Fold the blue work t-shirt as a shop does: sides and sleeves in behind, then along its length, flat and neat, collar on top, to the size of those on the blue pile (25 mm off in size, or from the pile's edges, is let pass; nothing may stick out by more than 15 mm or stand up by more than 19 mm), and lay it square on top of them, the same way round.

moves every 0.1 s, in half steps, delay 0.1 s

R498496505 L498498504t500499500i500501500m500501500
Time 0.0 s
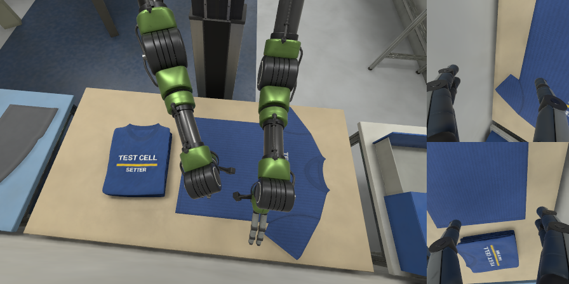C567 R498677296500600500487500401126t500425646i512574647m488574647e470596358 L536677259494588452511548587126t500575645i512426647m488426647e548615356

R498498504498498499500 L501498503500496500500
R500500500495494496500t500501500i500499500m500499500 L507498505500492500500
R503504493489486491500t500503501i500498501m500498501 L516498507501482498500t500497501i500502501m500502501
R507508484483478484500t500511504i500491503m500491503 L526498510504470500500t500491503i500507502m500507502
R512510479478470480500t500502500i500499500m500499500 L535500511506460501500t500498501i500502501m500502501
R513512475477466479500t500509503i500493502m500493502 L539500511506456501500t500490503i500508502m500508502
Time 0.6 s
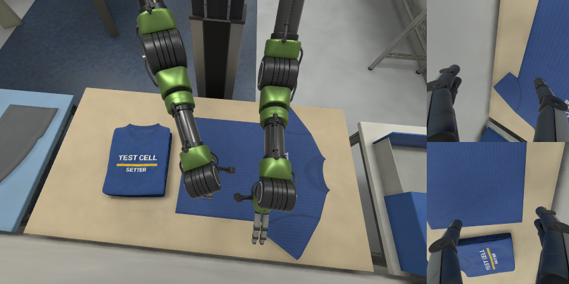C567 R499678293505600495495495400121t500431648i512569648m488569648e470599359 L538677259499588453502547588122t500569647i512431648m488431648e549615356

R513510475475464478500t500498497i500501498m500501498 L543500512508454501500t500501498i500501499m500501499
R512508477474462480500t500500498i500499498m500499498 L543498511508454501500t500497501i500502501m500502501
R511506481476460481500i500500498m500500498 L543498511508452501500t500490501i500507501m500507501
R511504481475460482500i500501500m500501500 L542498510508452501500t500500499i500498499m500498499
R510504483475460482500t500509502i500494502m500494502 L543500512508452501500t500497500i500503500m500503500
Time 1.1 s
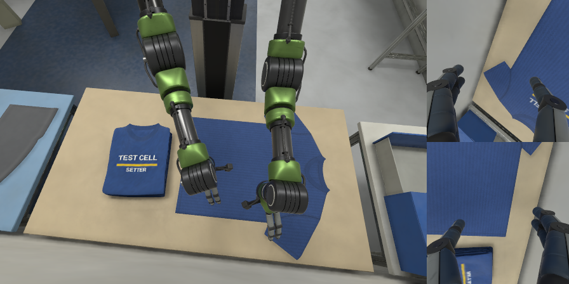C567 R502680288522596482518478404118t500432646i512567647m488567647e468603362 L547677261512591460474542587108t500562649i512436649m488436649e552613354

R508502486476460485500t500503500i500496500m500496500 L543500512507454503500t500505497i500497498m500497498
R508500488476458485500t500503499i500497499m500497499 L543500512507454503500t500501498i500500498m500500498
R507500490475458487500t500501499i500499499m500499499 L543498511507454505500t500500498i500500498m500500498
R506498492476456489500t500503499i500497499m500497499 L543498511507452505500t500497499i500502499m500502499
R504498495476456489500t500504500i500497500m500497500 L543498511505452504500t500496500i500504500m500504500
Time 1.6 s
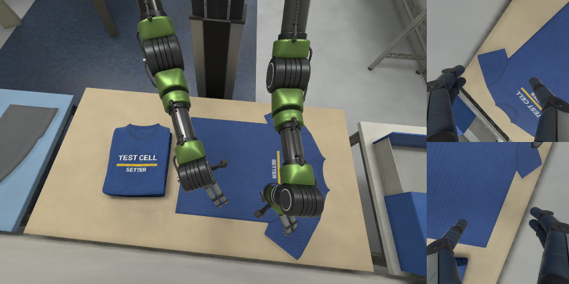C567 R504681284538589475540460418108t500437646i512563647m488563647e466608366 L556678263521593470446537576110t500564646i512436647m488436647e555612352

R503496497477456492500t500512501i500491501m500491501 L543500511505452504500t500496500i500505500m500505500
R502498501477456492500t500503500i500498500m500498500 L543500511506454507500t500496500i500505500m500505500
R501498503476456494500t500509501i500492501m500492501 L543500511506454507500t500496500i500505500m500505500
R498498504477454497500t500499499i500498499m500498499 L543498511504454506500t500496501
R495498507477454497500t500500499i500501500m500501500 L543500511504454506500t500488501i500509501m500509501
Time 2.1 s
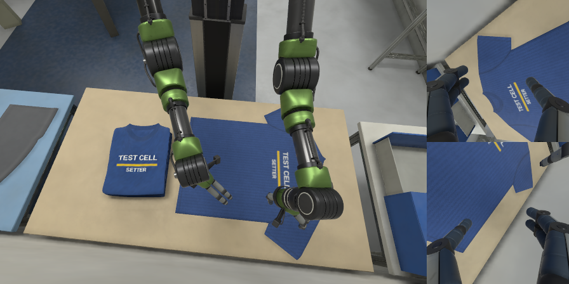C567 R505681283550583476560446441091t500447646i512555647m488555647e464612370 L565678264525595482423531556098t500558646i512443647m488443647e560610351

R492498508478454499500t500507500i500496500m500496500 L545498511504452506500t500497500i500503500m500503500
R491498509478454499500t500501500i500497500m500497500 L543498511503452508500t500490500i500508501m500508501
R491500511479452502500t500507500i500494500m500494500 L545498511503452508500t500501499i500502499m500502499
R488498512479452502500t500514499i500489500m500489500 L544500513501454507500t500497500i500503500m500503500
R485500513481452504500t500502500i500499500m500499500 L544500513501454507500t500489499i500509500m500509500
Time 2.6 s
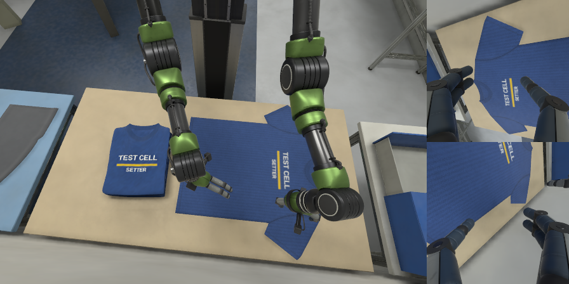C567 R505681284558580481574439471082t500452646i512550647m488550647e463616373 L574679266525597492408526529081t500549646i512450647m488450647e566609351

R483500514480454506500t500506500i500493500m500493500 L544500513501454507500t500498500i500502500m500502500
R480500515481454509500t500496500i500499499m500499499 L543500511500452509500t500491499i500508500m500508500
R477502516481452509500i500499499m500499499 L543500511500452509500t500504500i500500499m500500499
R476502515482452512500t500498500i500499500m500499500 L545498511499452508500t500501500i500501500m500501500
R473502516482452512500i500499500m500499500 L545498511499454508500t500503500
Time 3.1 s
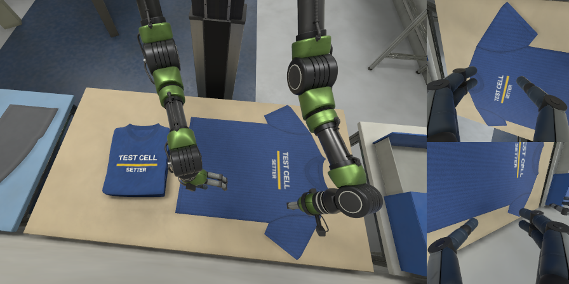C567 R502681287558581490581442504073t500455646i512545646m488545646e461620378 L583679267521598501402521498069t500543646i512457647m488457647e571609352

R471502516483454514500 L545498511499454508500t500499500i500501500m500501500
R469502517483454514500t500503500i500498500m500498500 L544500513497454507500t500497500i500502500m500502500
R467504516484454517500t500511499i500492500m500492500 L545500511497454507500t500490499i500507499m500507499
R464502517484452517500t500502500i500498500m500498500 L544500513497452507500t500498500i500501500m500501500
R463502514483452519500t500510498i500491499m500491499 L545498511497452507500t500490498i500509499m500509499
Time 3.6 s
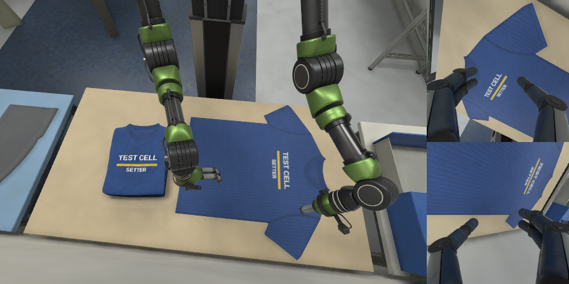C567 R496682290552585499580452536062t500461645i512540647m488540647e459623382 L593680269514599505407515467062t500539645i512460646m488460646e576611355

R459502514484454521500t500501500i500499500m500499500 L544500513496452505500t500500501i500500501m500500501
R458500512484454521500i500499500m500499500 L544500513496454505500t500495500i500504500m500504500
R455500513485456524500t500499501i500499500m500499500 L544498513495454507500t500502500
R453500512487456525500i500499500m500499500 L544498513495454507500t500499500i500501500m500501500
R449498510486456527500t500503500i500498500m500498500 L544500513493452506500t500498500i500501500m500501500
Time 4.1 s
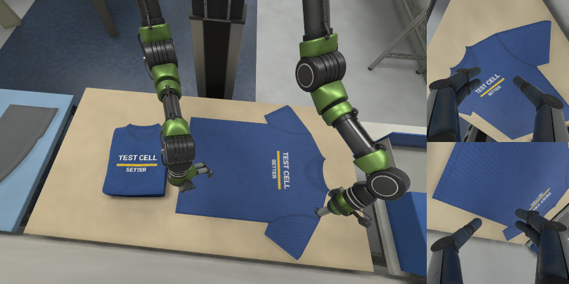C567 R488683292539592504569468565057t500463645i512537646m488537646e458626386 L602680271508599506421510439055t500535645i512464646m488464646e580614359

R448496508485456528500t500512498i500491499m500491499 L545500511494452504500t500492499i500505499m500505499
R447494507487456529500t500502500i500498500m500498500 L545500511494452504500t500497500i500503500m500503500
R447492507486458531500t500509498i500492499m500492499 L544500513494454504500t500491498i500508499m500508499
R445492506488458532500t500496501i500501501m500501501 L544500513492454503500t500504501i500500501m500500501
R444488504488460532500t500496501 L544498513492454503500
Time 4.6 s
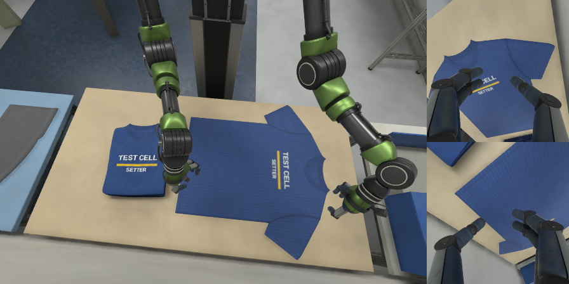C567 R477682293518598504551487585042t500471644i512530646m488530646e456629391 L611681273502600504445505417042t500528644i512469646m488469646e582617364

R449488501489464530500 L536498512492460503500t500506501
R460488502492472523500 L528498510495468502500i500499500m500499500
R473492501495482515500 L517498505496480500500
L509498504498488499500
hold
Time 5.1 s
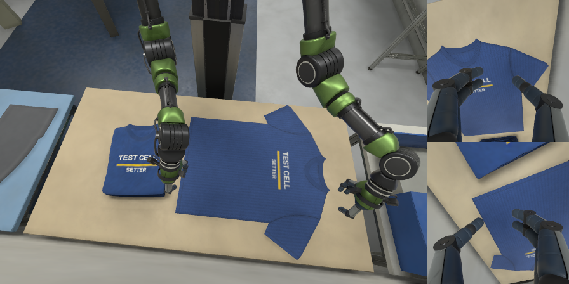C567 R469681294501600501534499594049t500466646i512532647m488532647e455630394 L617681274500600500465500406050t500534645i512467647m488467647e583619367

hold
hold
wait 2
R498498504
R498496505 L496496505
hold
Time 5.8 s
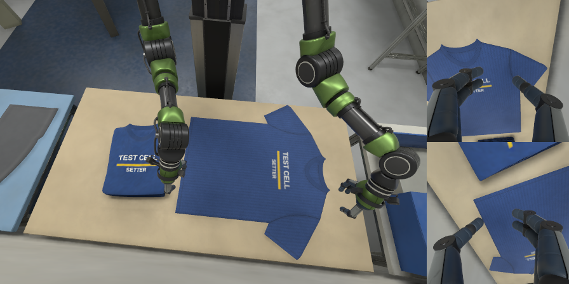C567 R468681294500600501533499594049t500466646i512532647m488532647e455630394 L618681274500600500467500406050t500534645i512467647m488467647e583619368

L496496505
hold
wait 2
R497504503 L498502504
R497516503e501516498 L498514504e502514496
R497532503e501534498 L498530504e502532496
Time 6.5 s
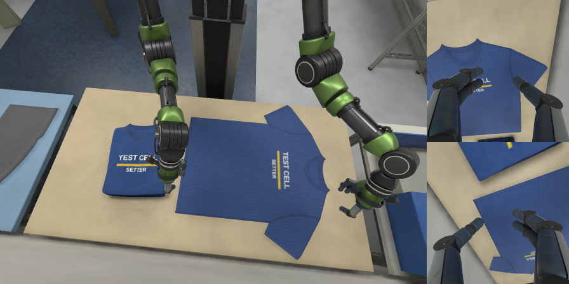C567 R468681294500600501533499594049t500466646i512532647m488532647e455631395 L617681274500600500467500406050t500534645i512467647m488467647e583620368

R499548502e501550498 L497548503e502548496
R499562502e502556496 L497560501e502554496
R499568502e501558498 L497566501e502554495
R499566502e501558498 L499564502e502554496
R498560504e501556498 L498558504e502556496
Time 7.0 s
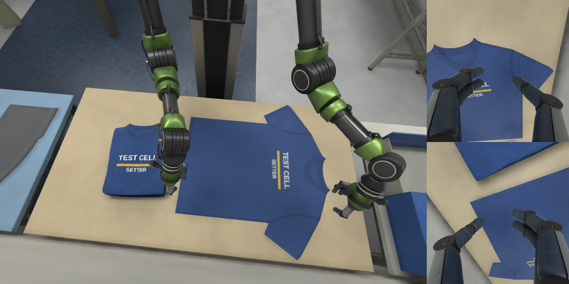C567 R468693294500600501533499594049t500466646i512532647m488532647e455642395 L617693274500600501467501406050t500534645i512467647m488467647e583630368

R498556504e501556498 L498554504e502554496
R498554504e501556498 L498554504e502554496
R497554501e502556496 L498554504e502554496
R497556501e502556496 L497556501e502554496
R497556501e502556496 L497554501e502554496
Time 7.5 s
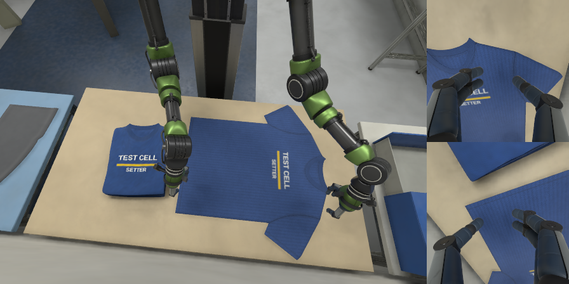C567 R468704294500600501533499594049t500466646i512532647m488532647e455653395 L617704275500600500467501406050t500534645i512467647m488467647e583641368

R499556502e501556498 L497554501e502554496
R499554502e501556498 L498552504e502554496
R498554504e501556498 L498552504e502554496
R498548504e501556498 L498546504e501554498
R498536504e502548496 L499534502e501548498
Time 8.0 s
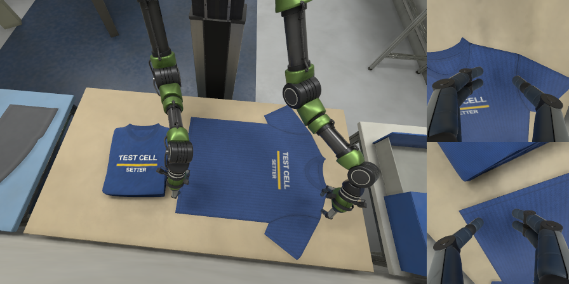C567 R468715294500600501533499594049t500466646i512532647m488532647e455664395 L617715275500600501467501406050t500534645i512467647m488467647e583653368

hold
hold
hold
hold
R497504501500498500500 L498502504500498500500
R498508499500496500500 L501506503500496500500
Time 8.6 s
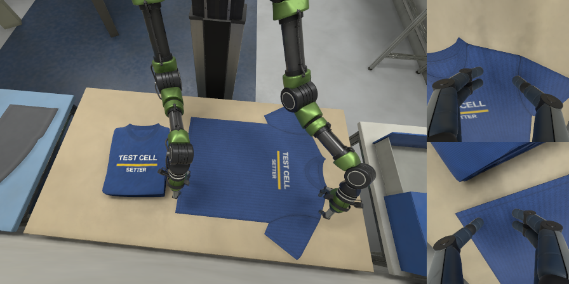C567 R468718294500600501533499594049t500466646i512532647m488532647e455668395 L617718275500600500467500406050t500534645i512467647m488467647e583657368

R498514499497492501500 L505514504500492500500
R498522499497488501500 L510522507500488500500
R500528500498484499500 L514528508498484499500
R499532497500480500500 L516532507498480499500
R501536498500480500500 L516534507498480499500
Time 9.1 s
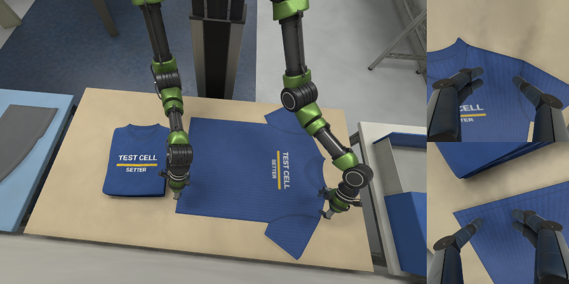C567 R468722293500600500525500597049t500466646i512532647m488532647e455668395 L620722275500600500475500403050t500534645i512467647m488467647e583657368

R499536497498480499500 L515532506500480500500
R499532497498482499500 L513528506500482500500
R499526497498484499500 L511524505500484500500
R500520500500488500500 L508518506498488499500
R499514502500492500500 L507512505498492499500
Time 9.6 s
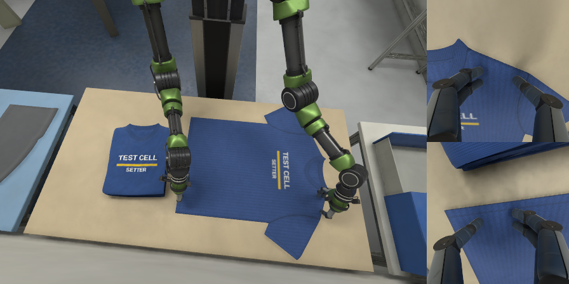C567 R469728292500600500513500599049t500466646i512532647m488532647e454668395 L622728276500600500487500401050t500534645i512467647m488467647e584657368

hold
hold
R497500501
hold
hold
hold
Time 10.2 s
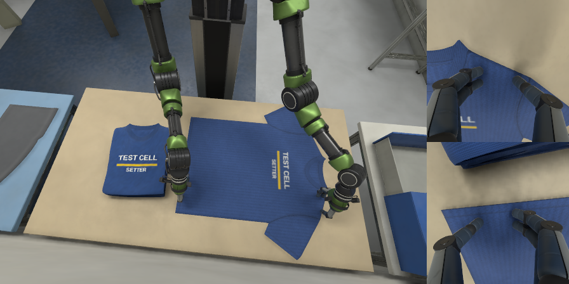C567 R469730292500600500511500599049t500466646i512532647m488532647e454668395 L623729276500600500489500401050t500534645i512467647m488467647e584657369

R499502502 L497502503
R499504502 L497506503
R499510502 L495510502
R499512502 L495512502
R499512502 L495510502
R499510502 L497510503500498500500
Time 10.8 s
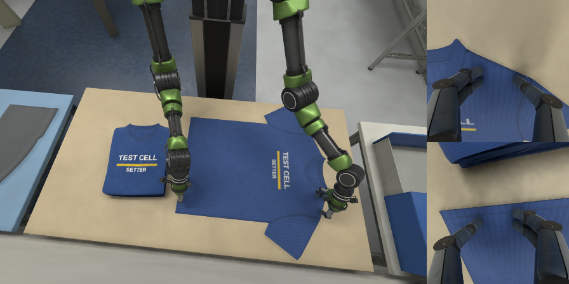C567 R469731292500600500511500599049t500466646i512532647m488532647e454668395 L623732276500600500489500401050t500534645i512467647m488467647e584657368

R499508502 L497508503
hold
R499506502
Ri500501500m500501500
hold
hold
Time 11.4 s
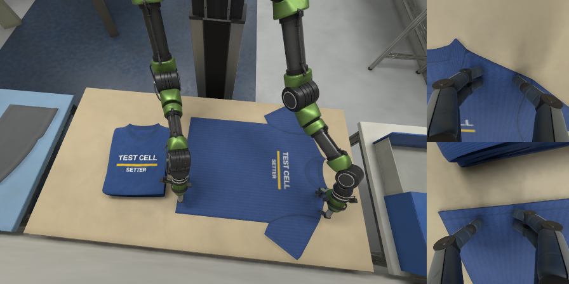C567 R469732292500600500511500599050t500466646i512533647m488533647e454668394 L623732276500600500489500401050t500534645i512467646m488467646e584656368

Rt500505500i500495500m500495500 Lt500495500i500505500m500505500
hold
Rt500505500 Lt500495500
Rt500506498i500496499m500496499 L497506503t500499500i500500501m500500501
Rt500515495i500488497m500488497 Lt500490497i500508499m500507499
Rt500522492i500482495m500482495 Lt500480494i500515497m500515497
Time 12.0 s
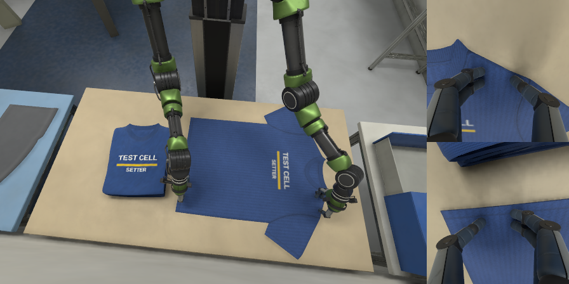C567 R469732292500600500511500599038t500473645i512528646m488528646e454668394 L622732276500600500490500401042t500529645i512470646m488470646e584656368

Rt500522492i500481495m500481495 Lt500474490i500521494m500521494
Rt500517494i500485496m500484496 Lt500479492i500519495m500519495
Rt500510498i500490498 Lt500487495i500514496m500514496
Rt500503501i500495500m500496500 Lt500496500i500507499m500507499
Rt500499502i500498501m500499501 Lt500501503i500502501m500503501
